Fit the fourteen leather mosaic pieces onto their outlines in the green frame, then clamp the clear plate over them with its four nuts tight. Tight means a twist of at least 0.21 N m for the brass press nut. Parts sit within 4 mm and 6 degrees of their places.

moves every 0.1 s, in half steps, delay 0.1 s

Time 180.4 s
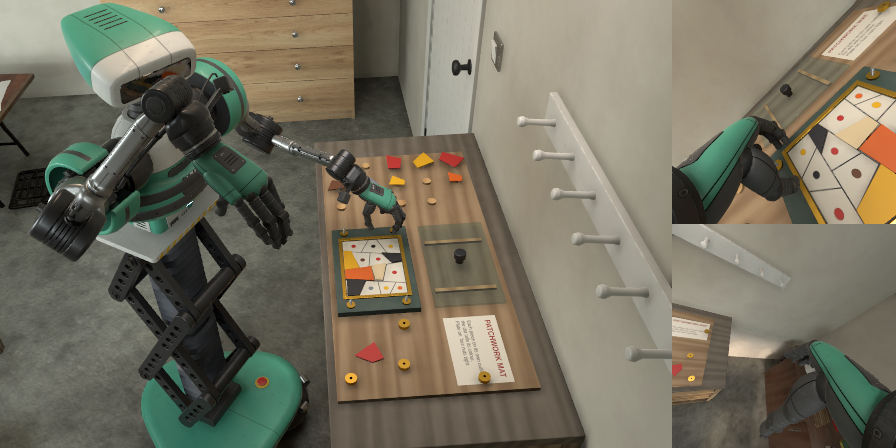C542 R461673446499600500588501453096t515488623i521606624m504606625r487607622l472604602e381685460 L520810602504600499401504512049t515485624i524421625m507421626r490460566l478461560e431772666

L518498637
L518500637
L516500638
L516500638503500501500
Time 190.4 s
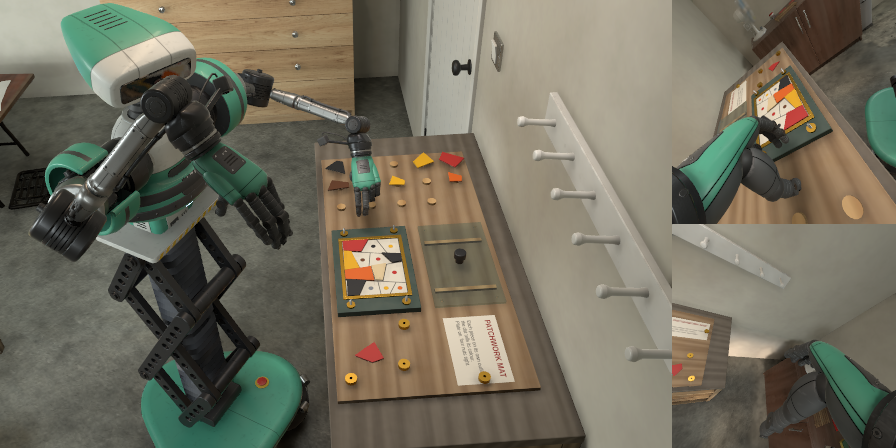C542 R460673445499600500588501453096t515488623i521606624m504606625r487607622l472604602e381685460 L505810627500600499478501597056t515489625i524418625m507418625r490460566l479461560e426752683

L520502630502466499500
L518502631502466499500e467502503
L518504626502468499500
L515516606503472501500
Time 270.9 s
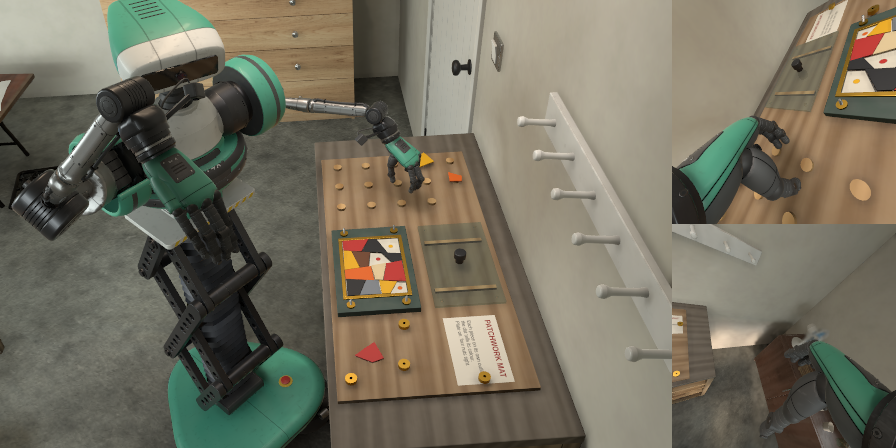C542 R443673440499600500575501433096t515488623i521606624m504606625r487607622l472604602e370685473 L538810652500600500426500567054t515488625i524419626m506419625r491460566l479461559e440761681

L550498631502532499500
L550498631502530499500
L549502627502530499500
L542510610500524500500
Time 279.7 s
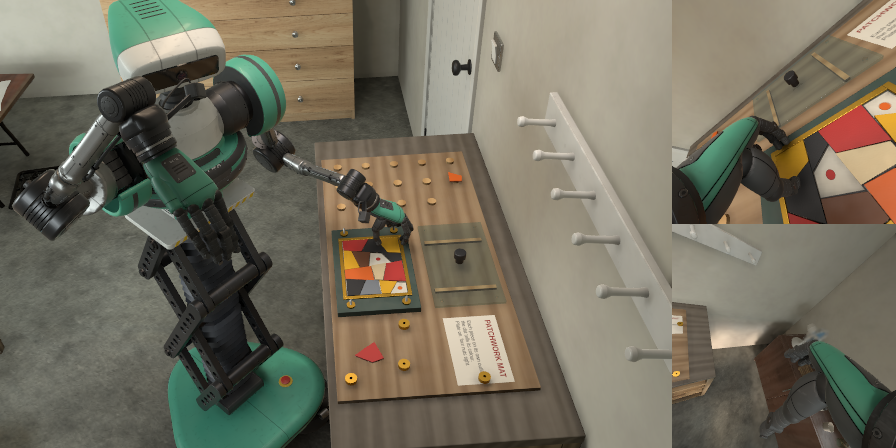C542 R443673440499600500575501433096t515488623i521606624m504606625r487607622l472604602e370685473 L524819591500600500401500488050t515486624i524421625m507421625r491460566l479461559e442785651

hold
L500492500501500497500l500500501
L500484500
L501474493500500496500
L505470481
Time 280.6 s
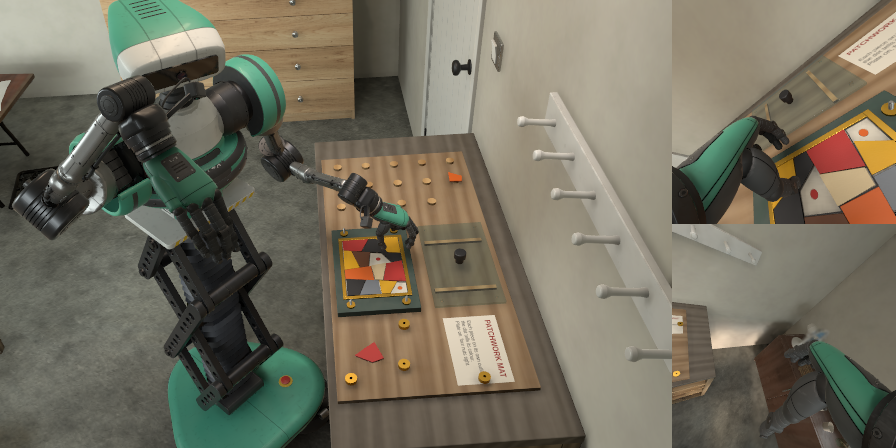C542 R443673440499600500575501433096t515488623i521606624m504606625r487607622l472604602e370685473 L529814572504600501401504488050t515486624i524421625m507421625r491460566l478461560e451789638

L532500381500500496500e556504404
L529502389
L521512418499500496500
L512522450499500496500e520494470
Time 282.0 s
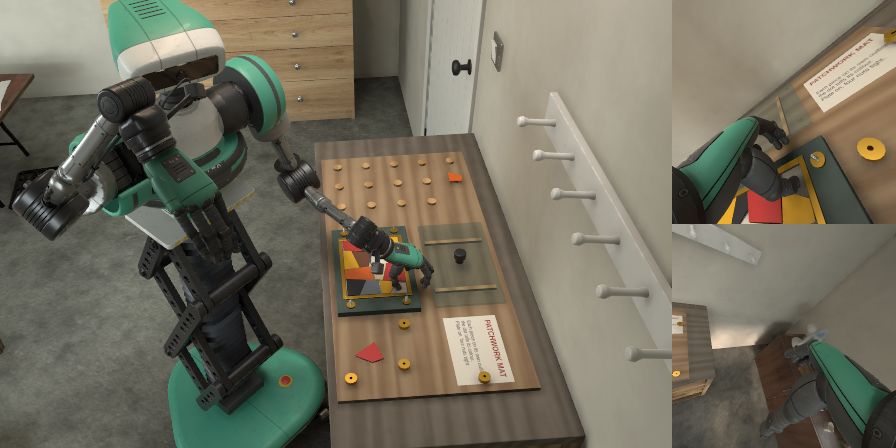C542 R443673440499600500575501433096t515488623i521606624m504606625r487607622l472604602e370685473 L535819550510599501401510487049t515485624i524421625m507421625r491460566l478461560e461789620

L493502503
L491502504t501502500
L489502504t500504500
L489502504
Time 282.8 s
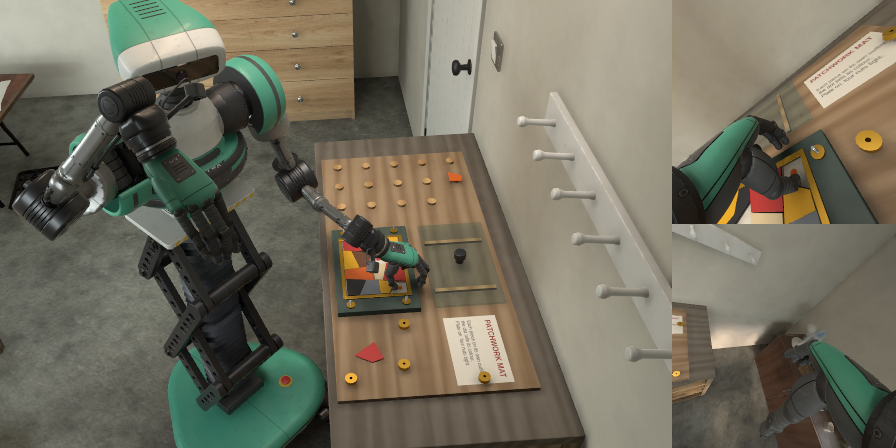C542 R443673440499600500575501433096t515488623i521606624m504606625r487607622l472604602e370685473 L532819551510599501401510487048t516484624i524421625m507421625r491460566l478461560e460789621

Lt498506500
Lt497505500
Lt497505500
Lt497505500
L502502499
L504502499
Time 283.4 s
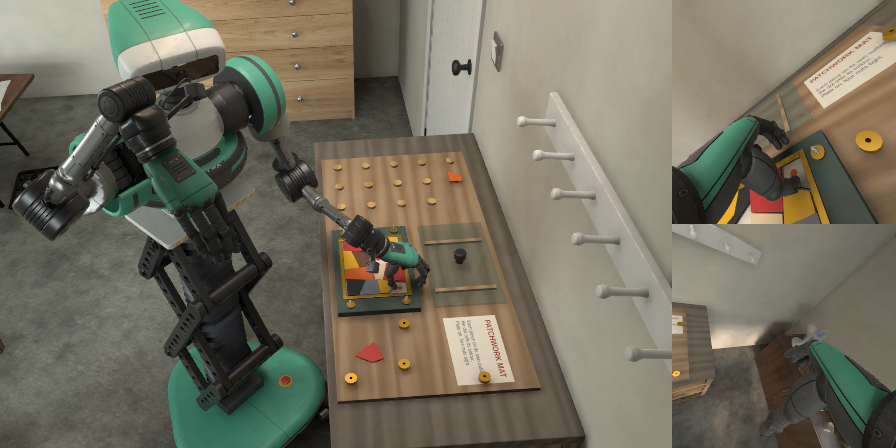C542 R443673440499600500575501433096t515488623i521606624m504606625r487607622l472604602e370685473 L532819551510599501401510487050t515486624i524421625m507421625r491460566l478461560e460789621

hold
L500500500
L500494500501502502500
L496488501500502504500t499502500
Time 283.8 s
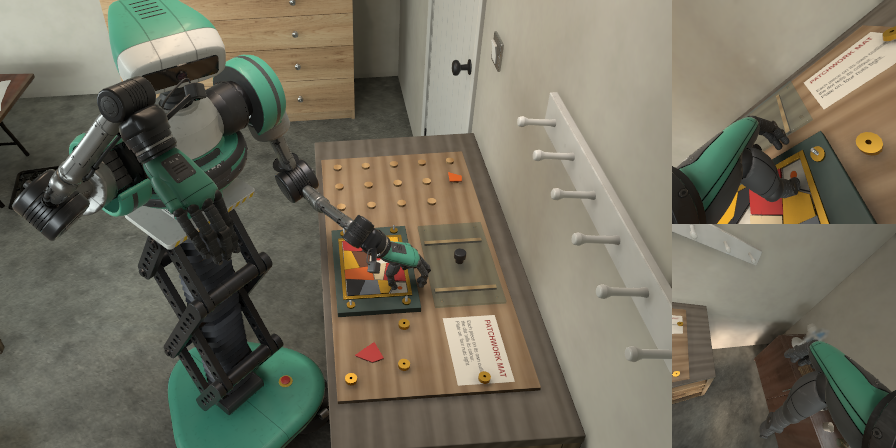C542 R443673440499600500575501433096t515488623i521606624m504606625r487607622l472604602e370685473 L533819551510600501401510487052t514488624i524421625m507421625r491460566l478461560e460789621

L488482503498500505500t501499500
L475482502498500505500t501497500
L458488502500500506500t502497500
L451496502500500506500
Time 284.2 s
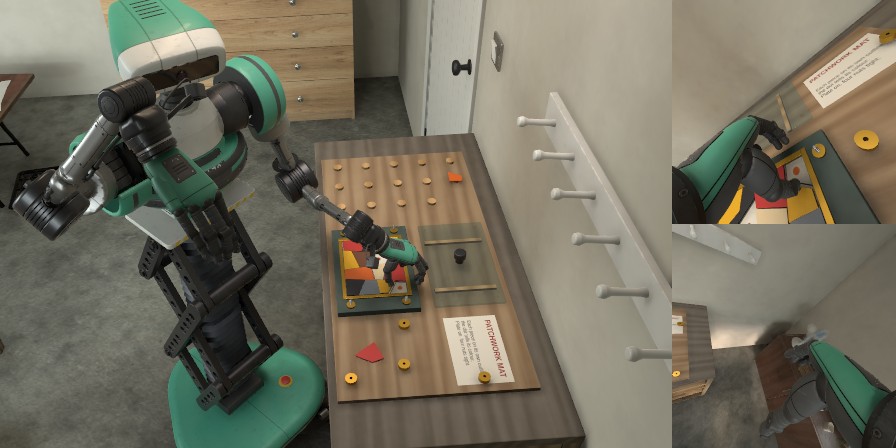C542 R443673440499600500575501433096t515488623i521606624m504606625r487607622l472604602e370685473 L527816551505600501401505488051t514487624i524421625m507421625r491460566l478461560e458789621

L458500502500500504500e490502513
L470500501500500504500t500499500e501500514
L484500502500500506500e505498507
L490500502499500507500
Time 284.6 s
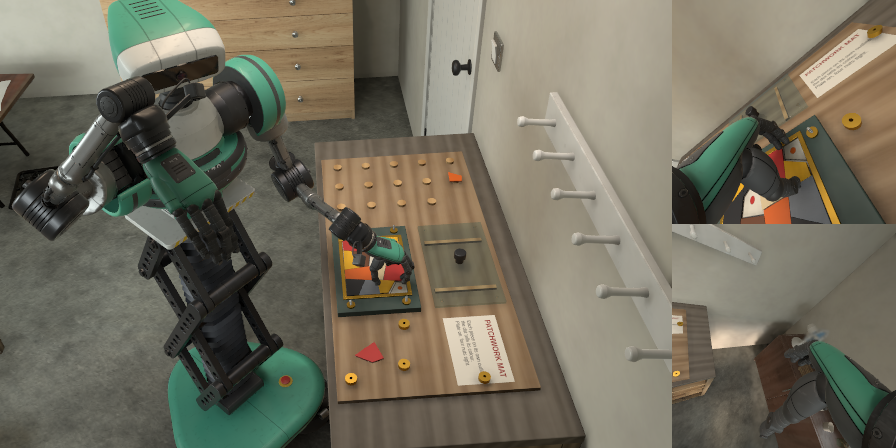C542 R443673440499600500575501433096t515488623i521606624m504606625r487607622l472604602e370685473 L521816552502600501401502488050t515486624i524421625m507421625r491460566l478461560e457790623

hold
hold
hold
hold
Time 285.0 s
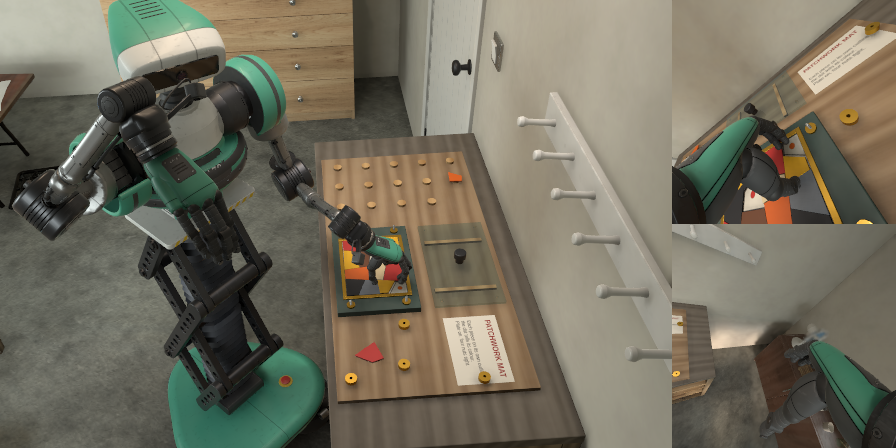C542 R443673440499600500575501433096t515488623i521606624m504606625r487607622l472604602e370685473 L520816552500600500401500488050t515486624i524421625m507421625r491460566l478461560e457790624

hold
L500492500501500497500
L500484504
L496484523500500496500
L494490545500500496500
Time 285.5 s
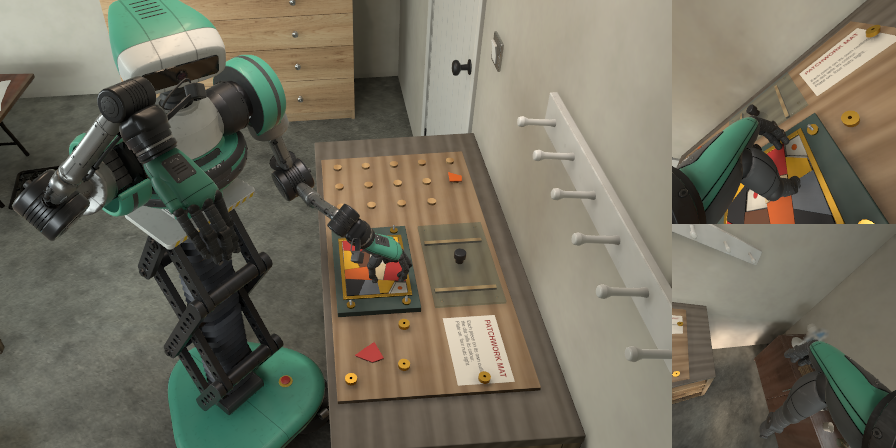C542 R443673440499600501575501433096t515488623i521606624m504606625r487607622l472604602e370685473 L520814555503600500401503488050t515486624i524421625m507421625r491460566l478461560e457790625

L494494576500500496500
L493498595500500496500
L494510587502500495500
L495520562502500495500
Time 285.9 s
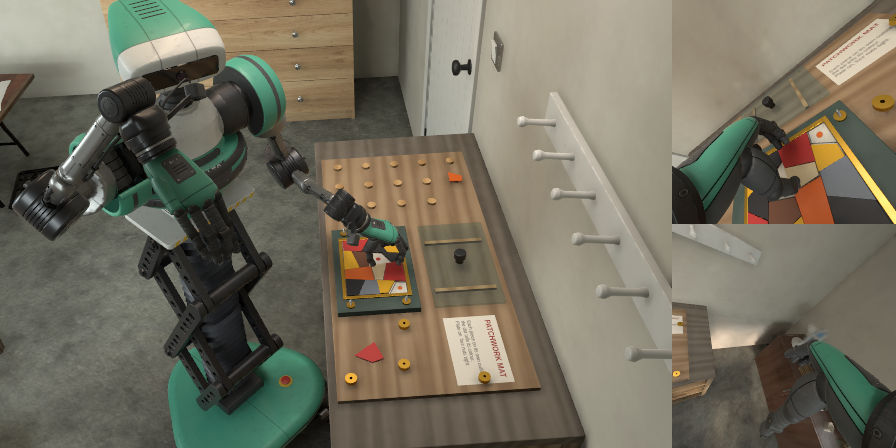C542 R443673440499600500575501433096t515488623i521606624m504606625r487607622l472604602e370685473 L519814570506600500401506488050t515486624i524421625m507421625r491460566l478461560e451788641

L497524531502500495500
L497524510500500496500
L500520500500500496500
L500512500500500496500
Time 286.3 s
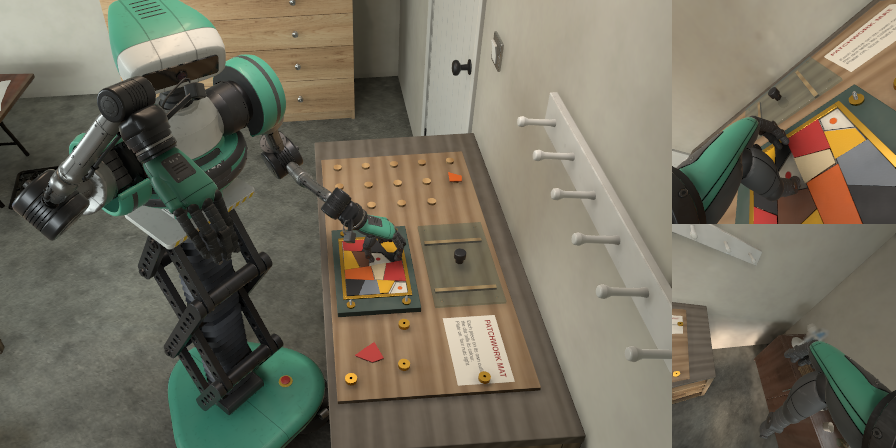C542 R443673440499600501575501433096t515488623i521606624m504606625r487607622l472604602e370685473 L519819574509600501401510488050t515486624i524421625m507421625r491460566l478461560e448787646

hold
hold
L500500500
hold
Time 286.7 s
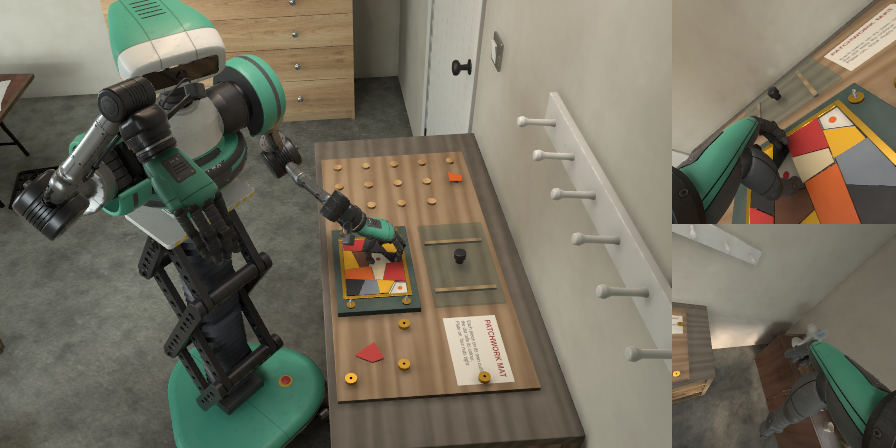C542 R443673440499600500575501433096t515488623i521606624m504606625r487607622l472604602e370685473 L519820574510599501401510488050t515486624i524421625m507421625r491460566l478461560e448787646

hold
L501500497
L500500496
L500500494
L501500491e509502494
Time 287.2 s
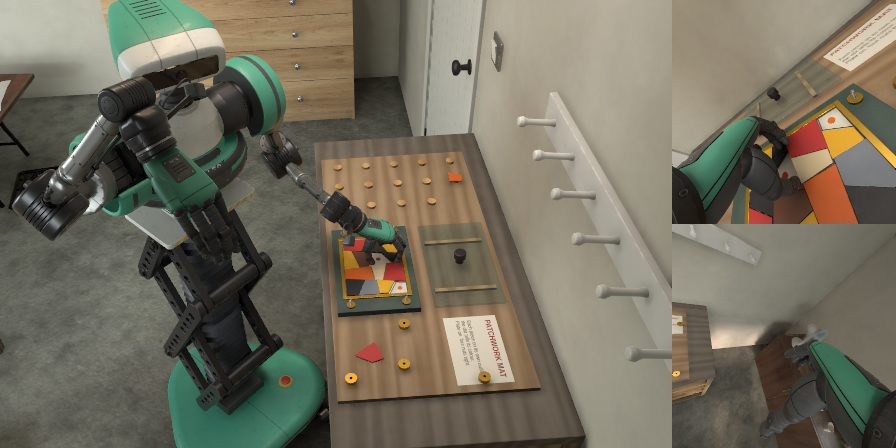C542 R443673440499600500575501433096t515488623i521606624m504606625r487607622l472604602e370685473 L519820573510599501401510488050t515486624i524421625m507421625r491460566l478461560e448787645

L501500493e510502494
L502498495e507502495
Le502500495
L501500497
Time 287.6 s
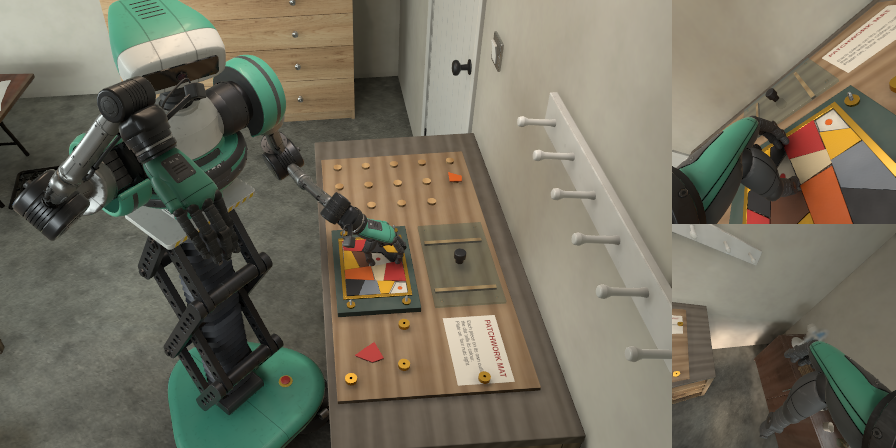C542 R443673440499600500575501433096t515488623i521606624m504606625r487607622l472604602e370685473 L519819572510599501401510488050t514486624i524421625m507421625r491460566l478461560e449787644

Lt502500500
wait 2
L499500503
L500500504t503500500
hold
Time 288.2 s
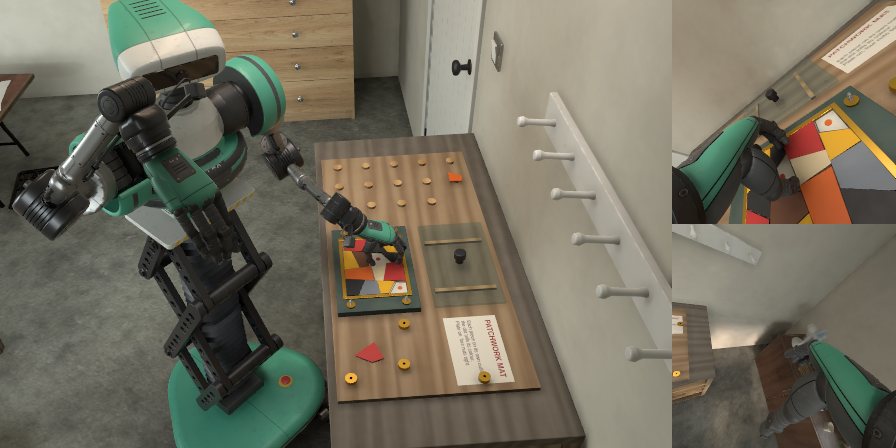C542 R443673440499600500575501433096t515488623i521606624m504606625r487607622l472604602e370685473 L519820573510599501401510488050t515486624i524421625m507421625r491460566l478461560e449787645

L501498502
L500492500501498502500
L499486498500498504500t501499501
L492484486499500507500t499500500
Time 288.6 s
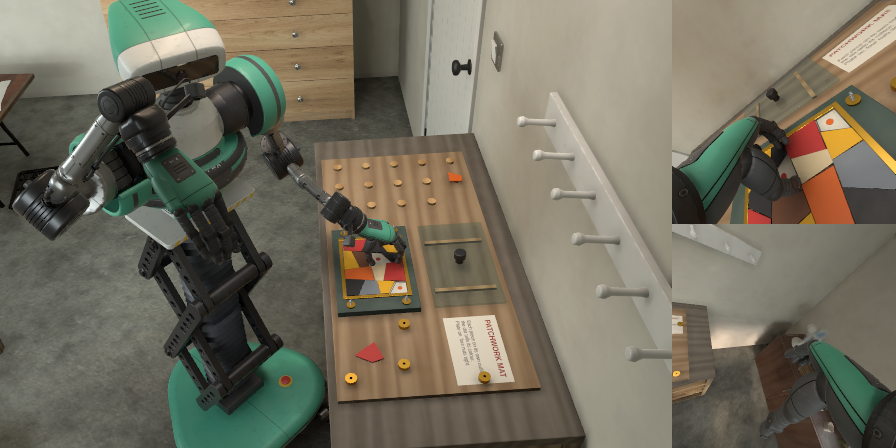C542 R443673440499600500575501433096t515488623i521606624m504606625r487607622l472604602e370685473 L519818573509600501401509488050t517486624i524421625m507421625r491460566l478461560e449787644

L486486476499500509500
L484490470499500507500
L484496472500500506500
L489500478499500507500
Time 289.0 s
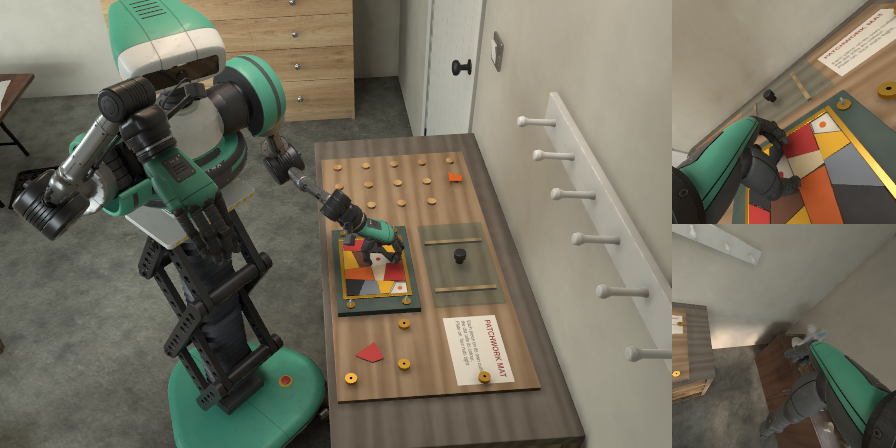C542 R443673440499600500575501433096t515488623i521606624m504606625r487607622l472604602e370685473 L516816568504600500401504488050t516486624i524421625m507421625r491460566l478461560e450789639

L494500485499500507500
L498498494
hold
hold
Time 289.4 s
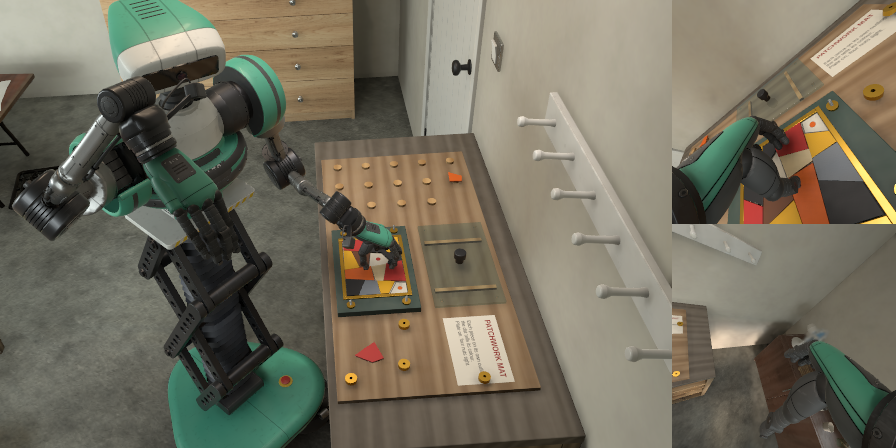C542 R443673440499600500575501433096t515488623i521606624m504606625r487607622l472604602e370685473 L515816565500600500401500488050t516486624i524421625m507421625r491460566l478461560e450789636

hold
hold
Le520494511
L500500500e545484527
Le564476535
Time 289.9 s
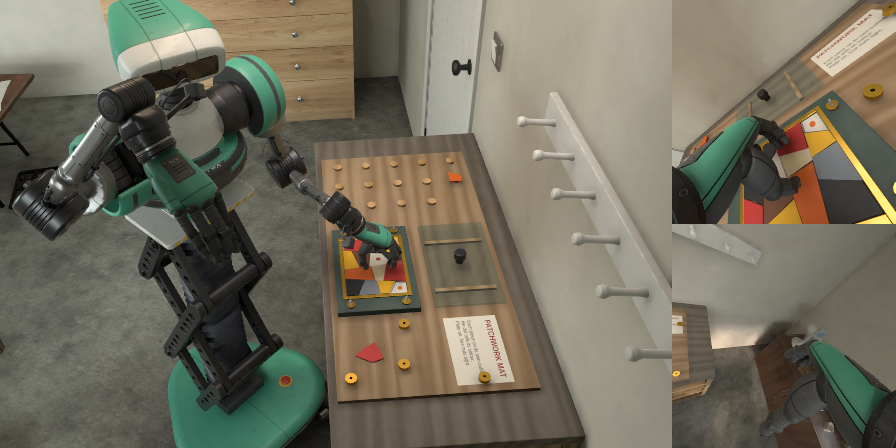C542 R443673440499600500575501433096t515488623i521606624m504606625r487607622l472604602e370685473 L514816565501600500401501488050t516486624i524421625m507421625r491460566l478461560e454788639

Le568470535
Le568466531
Le567462527
Le558466520
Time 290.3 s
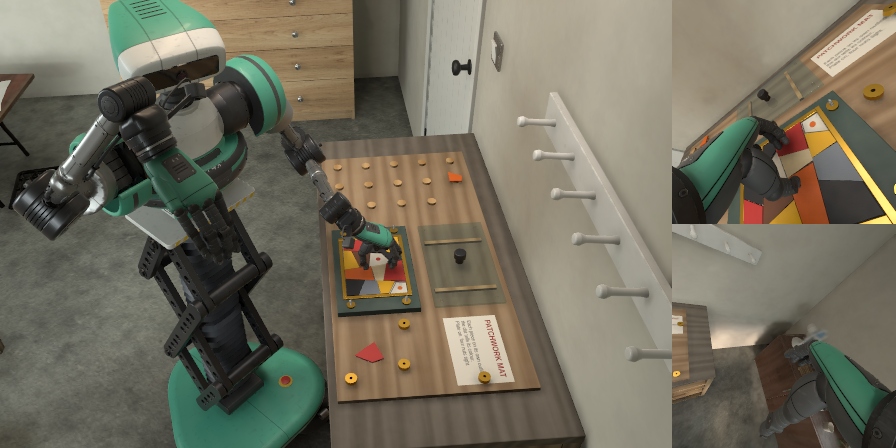C542 R443673440499600500575501433096t515488623i521606624m504606625r487607622l472604602e370685473 L515816565501600500401501488050t516486624i524421625m507421625r491460566l478461560e468781645

hold
hold
hold
hold
L500492500t499498500i500501500m500502500
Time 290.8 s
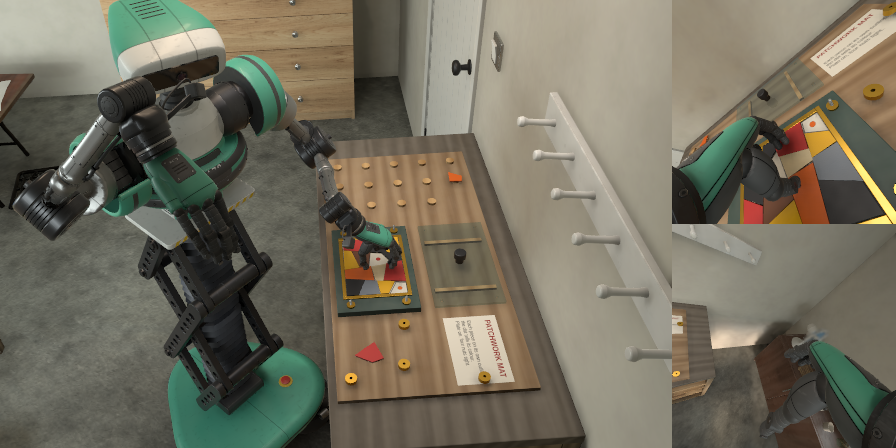C542 R443673440499600500575501433096t515488623i521606624m504606625r487607622l472604602e370685473 L515816565500600500401500488050t515486624i524421625m507421625r491460566l478461560e472779646

L501482502t500498500m500501500l500500499
L508472510500502500500t500498500r499500499
L522468523r499500500
L546476550501504502500t500498500m500501500e515466548
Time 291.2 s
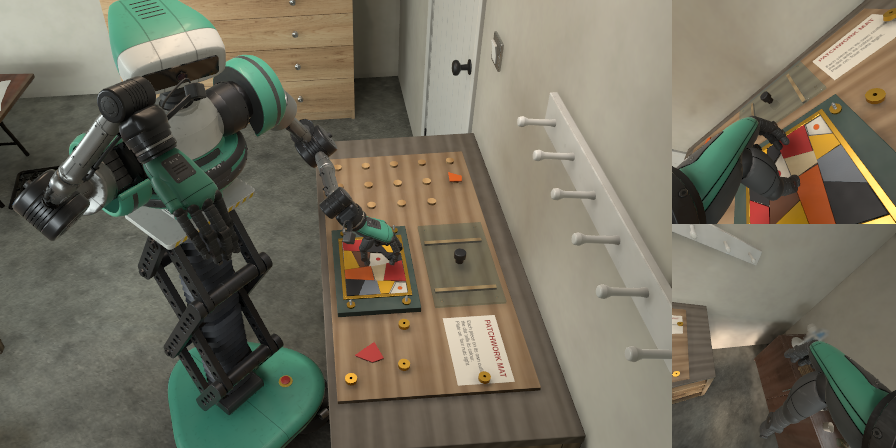C542 R443673440499600500575501433096t515488623i521606624m504606625r487607622l472604602e370685473 L517811568500600500401500488047t515484624i524421625m507422625r490460565l478461559e473778648

L565488577501508502500t500499500i500502500r500500501l501500501e513448575
L573498600500508500500t500498500i500501500r501500500l501500500e503432594
L568500611500508500500m500501500r500500499l501500499e491426596
L561498615500510500500t499500500i500501500r500500501l500500501e479424592
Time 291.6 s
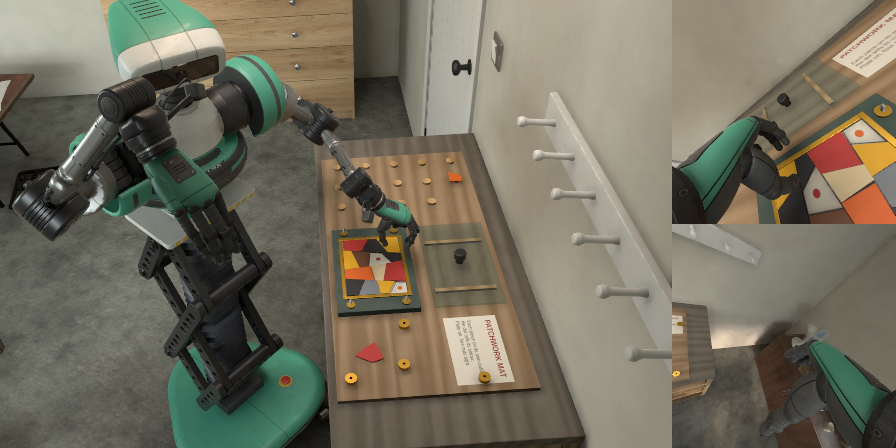C542 R444673440499600500575501433096t515488623i521606624m504606625r487607622l472604602e370685473 L532810589499600500400499495044t515482624i524423625m507424625r490460565l479461559e474765665

L556498618500510500500t500501500r500500501l500500501
L556498618500510500500
L560498618500508500500
L564500617501508497500
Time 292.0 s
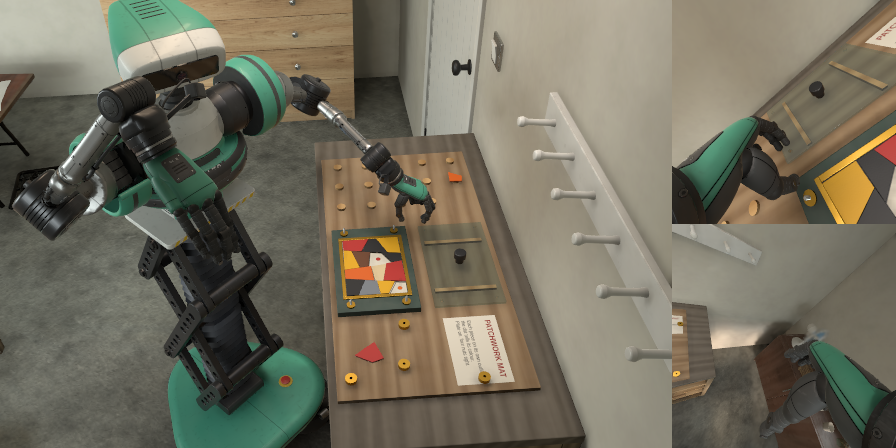C542 R443673440499600501575501433096t515488623i521606624m504606625r487607622l472604602e370685473 L543810610499600500400499501044t515483624i523423625m507424625r490460566l479461560e466754679

L566500616501508497500
L566500616502510499500e484476519
L568498615500510500500e498472516
L570498614500508500500e508474510
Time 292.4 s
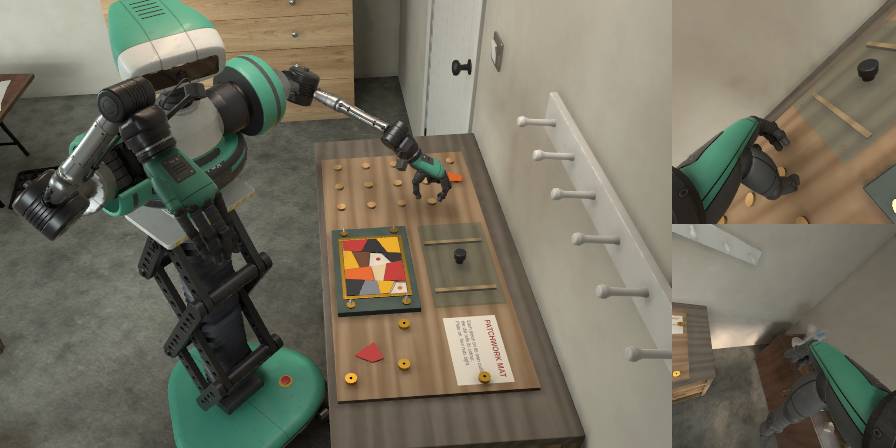C542 R443673440499600500575501433096t515488623i521606624m504606625r487607622l472604602e370685473 L559810637499600499400499509044t515483624i523423625m507424625r490460566l479461560e462749683

L570498614502508499500e519478503
L569498612502510499500e527480498
L565504609500510500500e538478493
L558514595499508498500
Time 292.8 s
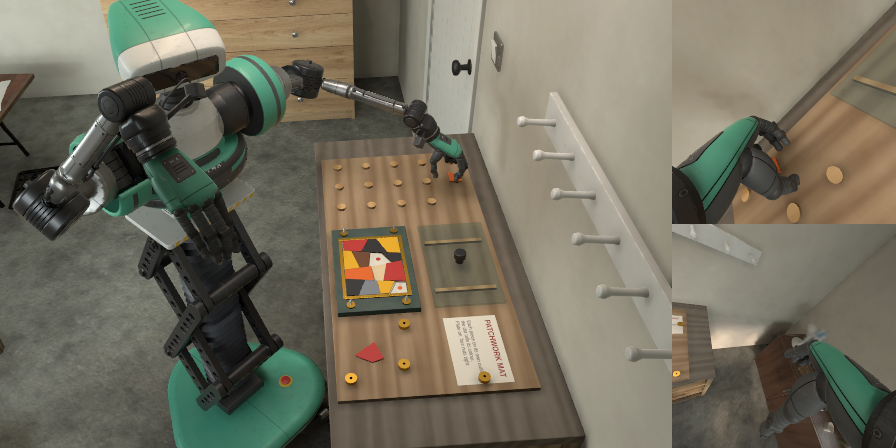C542 R443673440499600500575501433096t515488623i521606624m504606625r487607622l472604602e370685473 L571810657499600499401499515044t515483624i523423625m507424625r490460566l479461560e468745683

L546528576
L524536544502502499500
L509534518
L499528503
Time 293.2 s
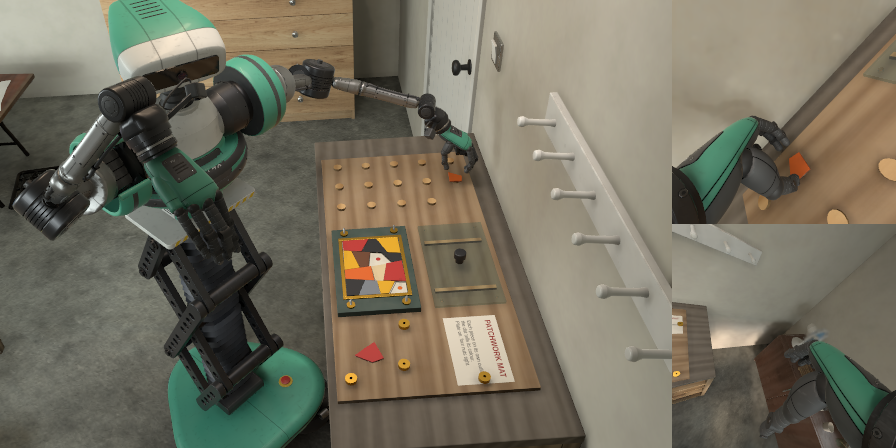C542 R444673440499600500575501433096t515488623i521606624m504606625r487607622l472604602e370685473 L578817668499600500401499517044t515483624i523423625m507424625r490460566l479461560e474745680

L497518499
hold
hold
L500500500
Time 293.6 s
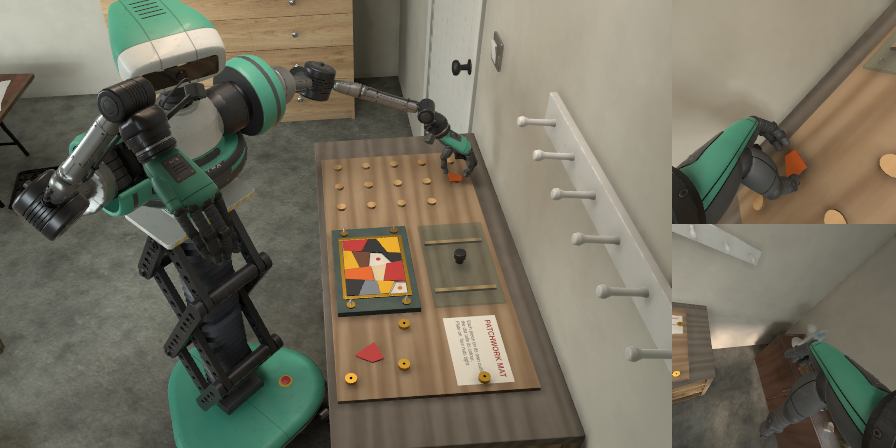C542 R443673440499600500575501433096t515488623i521606624m504606625r487607622l472604602e370685473 L578819668500600500401500517044t515483624i523423625m507424625r490460566l479461560e474745679

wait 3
L499506498500498500500
L499514498500496500500
L498520501
L498522501
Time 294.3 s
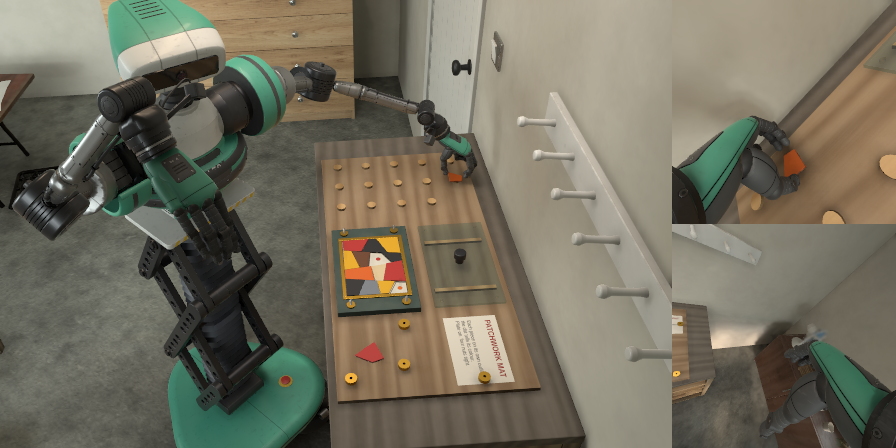C542 R443673440499600500575501433096t515488623i521606624m504606625r487607622l472604602e370685473 L578821667499600500401499515044t515483624i523423625m507424625r490460566l479461560e475746679

L498518501
L500512500
L500506500
hold
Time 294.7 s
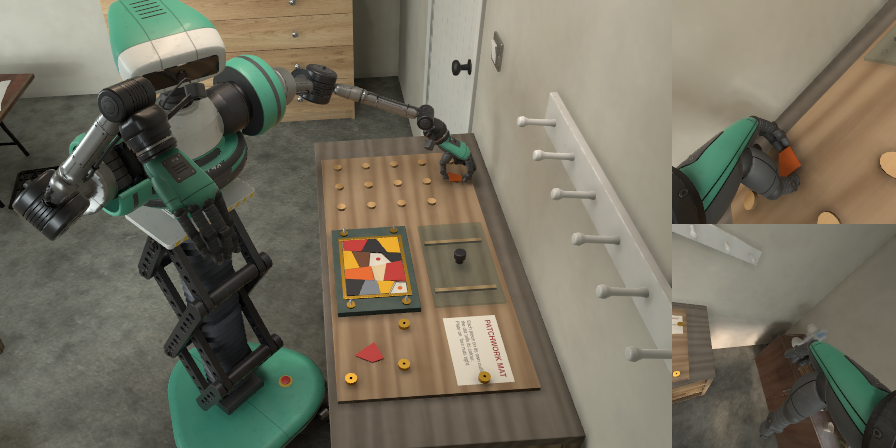C542 R443673440499600500575501433096t515488623i521606624m504606625r487607622l472604602e370685473 L578824667499600500401500515044t515483624i523423625m507424625r490460566l479461560e475747678

hold
Lt500498500i500502500m500503500
Lt500495500i500504500m500505500
Lm500505500
Lt500496500i500504500m500505500
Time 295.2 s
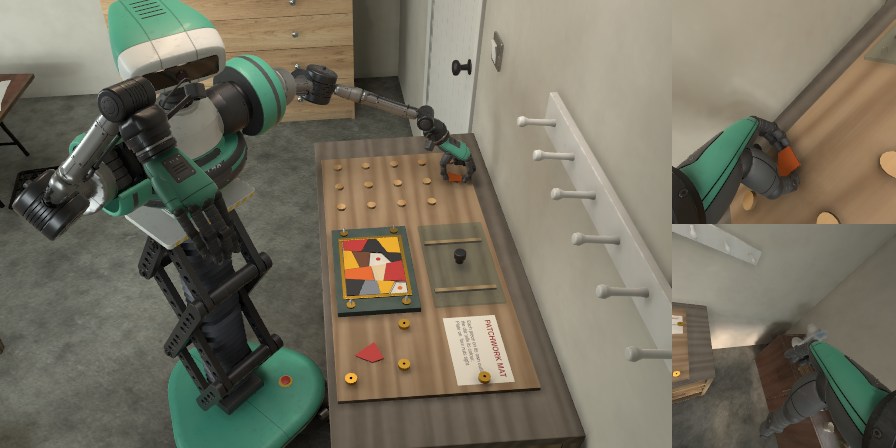C542 R443673440499600500575501433096t515488623i521606624m504606625r487607622l472604602e370685473 L578824668500600500401500515038t515480624i523426625m507428625r490460566l479461560e475747678

Lt500501500i500504500m499500500
hold
Lt500497499i500499500m500502499r500500499l500500499
Lr500500498
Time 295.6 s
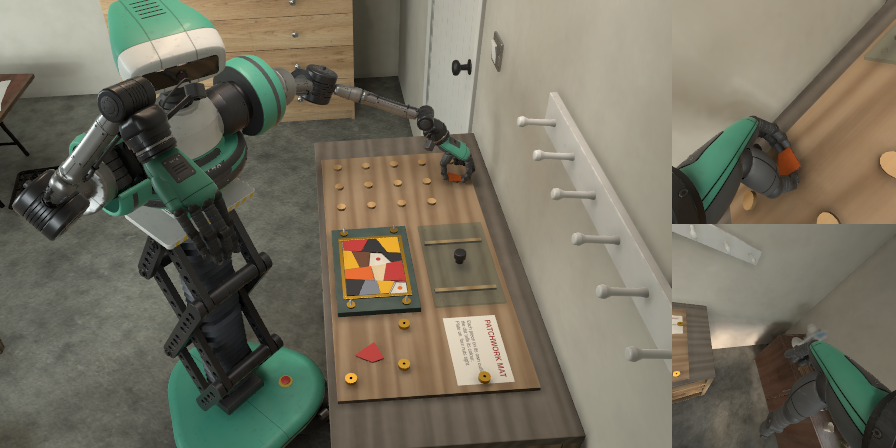C542 R443673440499600500575501433096t515488623i521606624m504606625r487607622l472604602e370685473 L578824668500600500401500515037t515481624i524429625m506429625r490460566l479461560e475747678

Lt500496500l500500498
Lt500498500r500500498
hold
hold
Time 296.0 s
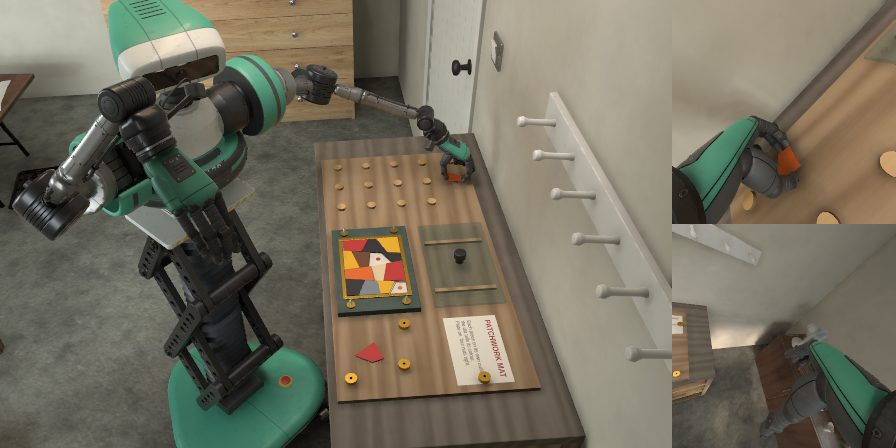C542 R443673440499600500575501433096t515488623i521606624m504606625r487607622l472604602e370685473 L578824668500600500401500515037t515480624i524427625m506429625r490460564l479461558e475747678

L500492500
L500482500
L500466500
L498452494499498498500
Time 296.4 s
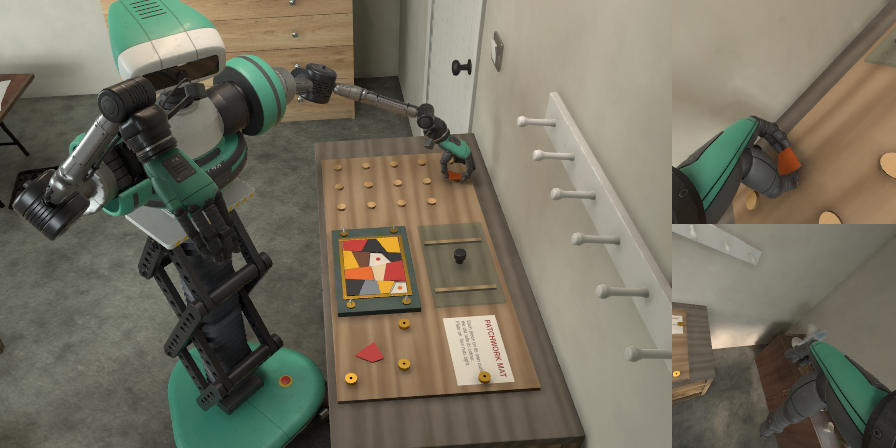C542 R443673440499600500575501433096t515488623i521606624m504606625r487607622l472604602e370685473 L578821668500600500401500515037t515480624i524427625m506429625r490460564l479461558e474746679

L488442470500488500500
L474444441500478500500
L462462412500466500500
L454486391500456500500e492508501
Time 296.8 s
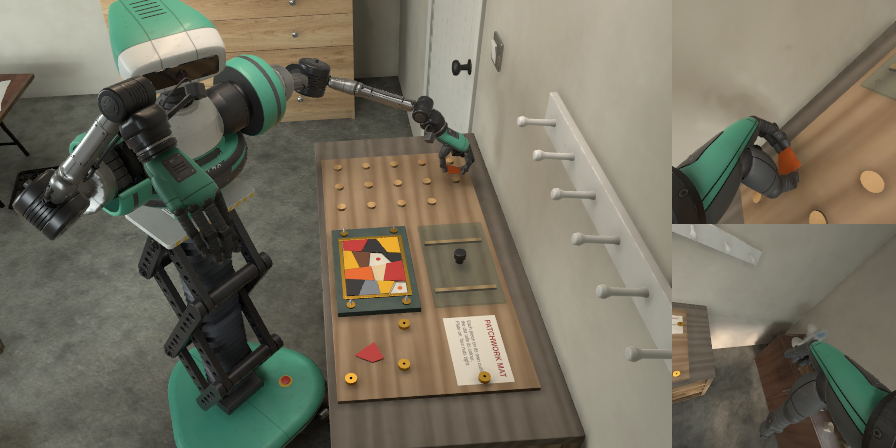C542 R443673440499600500575501433096t515488623i521606624m504606625r487607622l472604602e370685473 L572810654500600500400500497037t515480624i524427625m506429625r490460564l479461558e469744682

L452498379500452500500
L453500377500450500500
L453500377500450500500
L452500381500452500500
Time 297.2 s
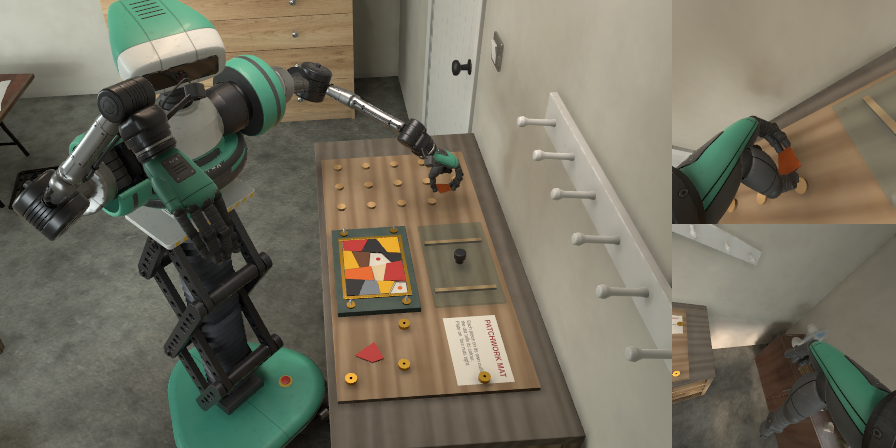C542 R443673440499600500575501433096t515488623i521606624m504606625r487607622l472604602e370685473 L562811632500600500406500467037t515480624i524427625m506429625r490460564l479461558e474747679

L453498389500454500500
L455498398500454500500
L454500396500454500500
L452502386498454501500
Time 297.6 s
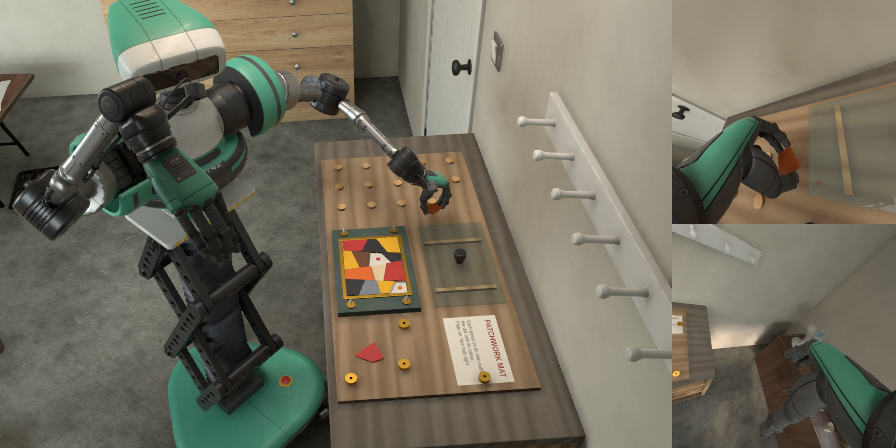C542 R443673440499600500575501433096t515488623i521606624m504606625r487607622l472604602e370685473 L553810610501600501422501438037t515480624i524427625m506429625r490460564l479461558e485755666

L458500396498462501500
L471498423500472500500
L478500444500478500500
L479500448498480501500e519508449
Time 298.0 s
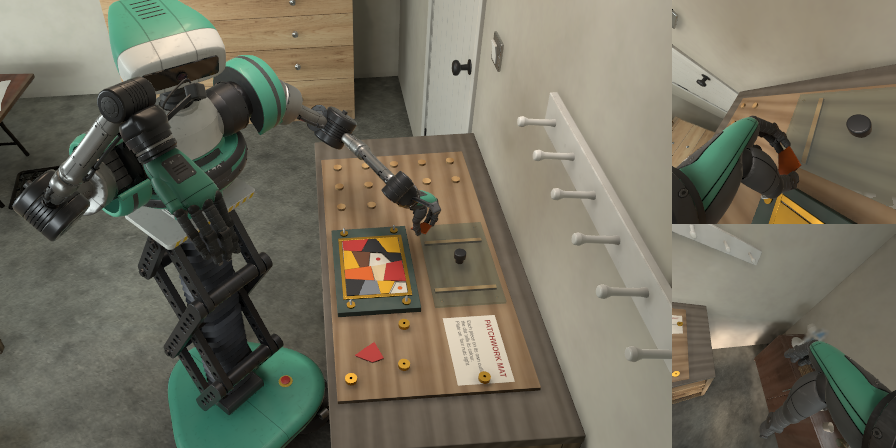C542 R443673440499600500575501433096t515488623i521606624m504606625r487607622l472604602e370685473 L545810591501600500439501421037t515480624i524427625m506429625r490460564l479461558e487768647

L478500446498482501500e553460466
L478500444499478503500e578422469
L475502443501474502500e577418456
L474500439501472502500e560430441
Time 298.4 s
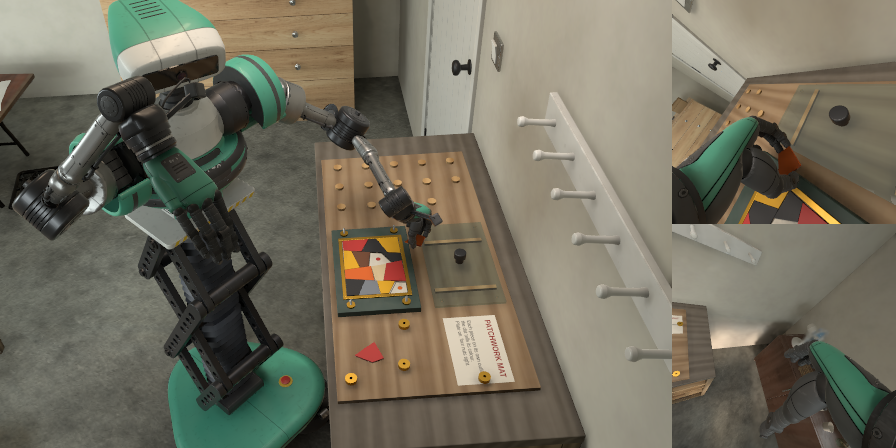C542 R443673440499600500575501433096t515488623i521606624m504606625r487607622l472604602e370685473 L540810580501600500451500413037t515480624i524427625m506429625r490460564l479461558e500756638

L469502428499470503500e548444420
L460500406499462503500e537450394
L456502395500458500500e523462379
L460506400500460500500e505480384
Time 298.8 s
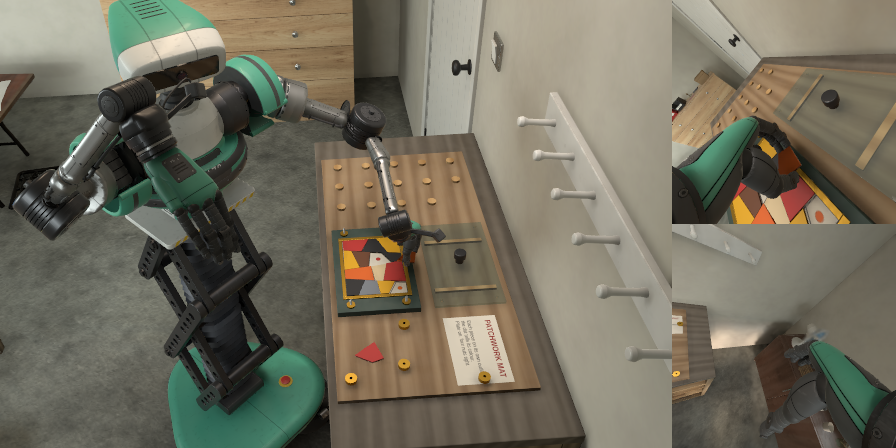C542 R443673440499600500575501433096t515488623i521606624m504606625r487607622l472604602e370685473 L532811562500600500474500403037t515480624i524427625m506429625r490460564l479461558e507746618

L469516422498468501500e493494408
L480526456498482501500e491502445
L491528484
L497522499
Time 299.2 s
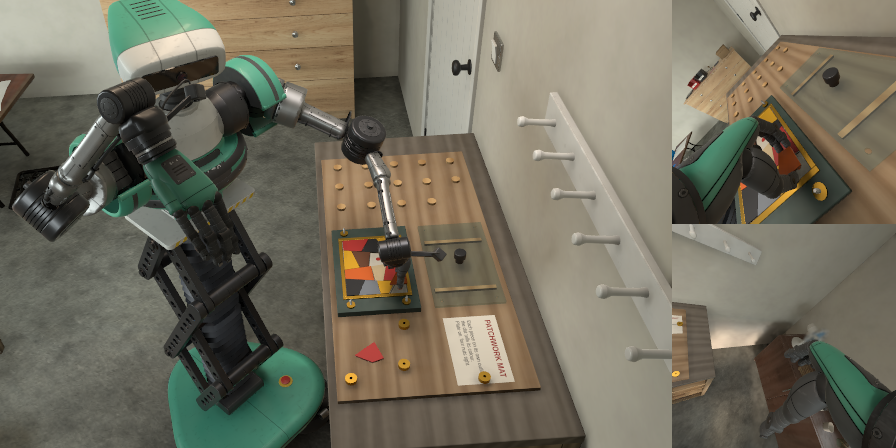C542 R443673440499600501575501433096t515488623i521606624m504606625r487607622l472604602e370685473 L528815551500600500489500401037t515480624i524427625m506429625r490460564l479461558e505746605

L501514502
L501506502500500500500
hold
hold
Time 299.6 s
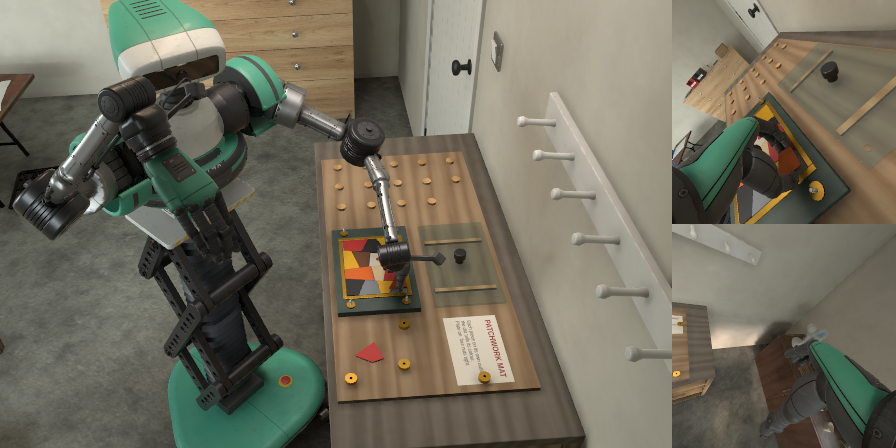C542 R443673440499600500575501433096t515488623i521606624m504606625r487607622l472604602e370685473 L528817552500600500489500401037t515480624i524427625m506429625r490460564l479461558e505747604

hold
hold
hold
hold
L501502497500498500500
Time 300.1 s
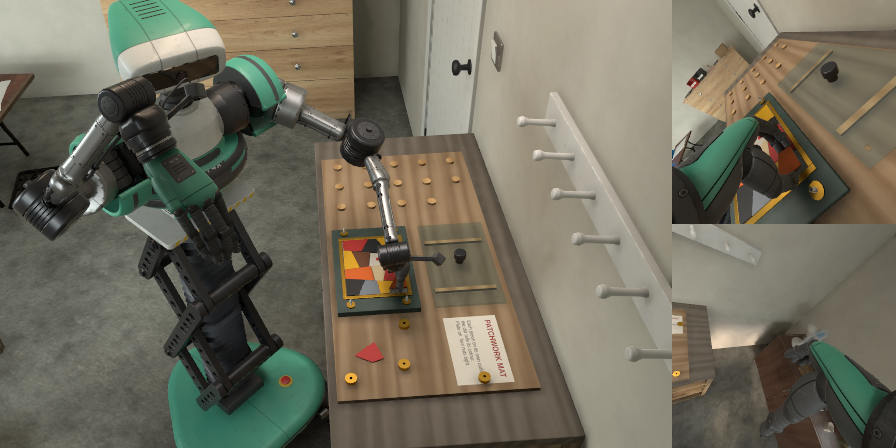C542 R443673440499600500575501433096t515488623i521606624m504606625r487607622l472604602e370685473 L528817552500600500489500401037t515480624i524427625m506429625r490460564l479461558e505747604

L501506497
L501508497500496500500
L502506499
L502502499
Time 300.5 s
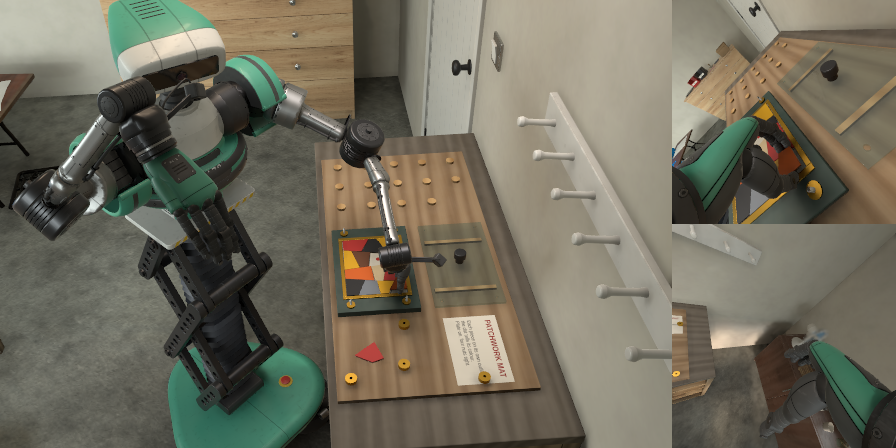C542 R443673440499600500575501433096t515488623i521606624m504606625r487607622l472604602e370685473 L528818551500600500491500400037t515480624i524427625m506429625r490460564l479461558e504748603

hold
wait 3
Lt500499500m500501500
Lt499500500m500501500
Lt500501500i500499500m500499500
